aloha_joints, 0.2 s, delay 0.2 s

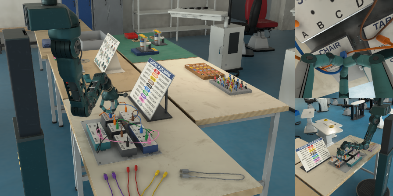R joints -52 12 100 -15 -75 -158, 358 317 896, -1 0 -100, -87 -49 1, 1, tips 0 -10 136, 6 3 134, -9 5 136. Torso joints 758. Base. Camera -182 -1478 1744, 37 85 -37, 92 -40 0
[-0.912, 0.203, 1.738, -0.257, -1.301, -2.758, 0.01, 0.000, -0.010, 0.136, 0.006, 0.003, 0.134, -0.009, 0.005, 0.136, 0.758, 0.000, 0.000, 0.000]

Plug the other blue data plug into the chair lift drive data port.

[-0.914, 0.197, 1.754, -0.258, -1.309, -2.759, 0.16, 0.000, -0.022, 0.136, 0.019, 0.011, 0.136, -0.019, 0.011, 0.137, 0.757, 0.000, 0.000, 0.000]
